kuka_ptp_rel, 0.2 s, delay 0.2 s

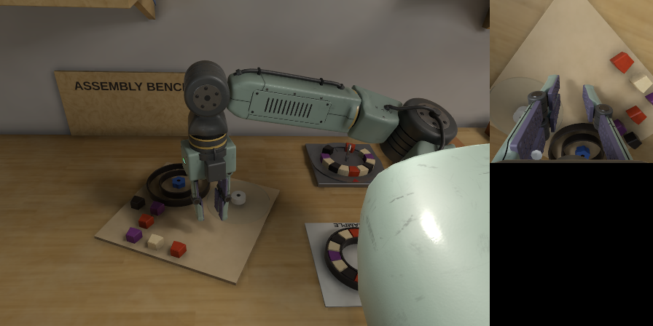R joints 16 103 -74 108 107 -101 -104, 572 291 71, 0 0 -100, -34 94 0, 29. Torso joints 611. Base. Camera 44 261 543, 82 -5 -57, -4 -100 3

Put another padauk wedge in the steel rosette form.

PTP_REL {A1 -3.45, A2 -0.59, A3 0.05, A4 0.06, A5 -0.82, A6 -0.29, A7 -11.29}
